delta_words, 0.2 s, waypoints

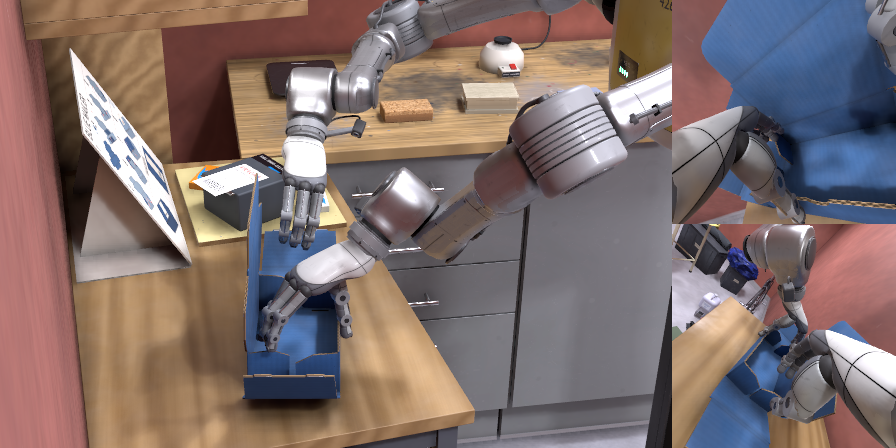R -61 789 1436, -20 96 -21, 7 -20 -98, 38, tips 14 23 134, 25 78 136, 6 78 135, -11 79 131. L -50 844 1247, -17 98 -10, 87 20 45, 104, tips 9 12 132, 25 -114 134, 6 -109 136, -11 -115 130. Base. Camera 911, 0 47 88, 100 1 0

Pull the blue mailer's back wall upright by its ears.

R up 14 away 11 tipnear 4 cw 1 tipright 8 open 6t499496500i500504500m500504500r500504500 L down 5 tipaway 1 tipright 1t500499500i500500500m501498500r500501500 B500500500
